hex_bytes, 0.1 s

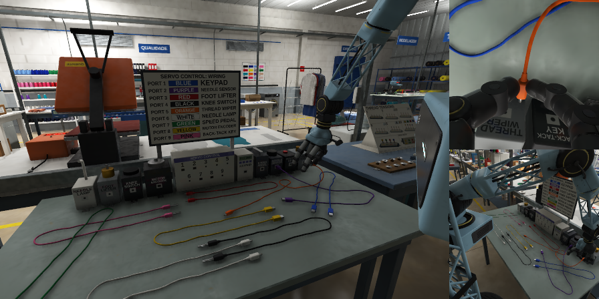R 421 372 980, -9 98 15, -87 0 -50, 6, tips 0 -17 175, 30 95 176, 0 12 177, -30 94 176. Camera 451, 0 30 95, 100 1 0

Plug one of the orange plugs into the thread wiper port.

7967CD847800800800FFF800800800800800800800800800800800800
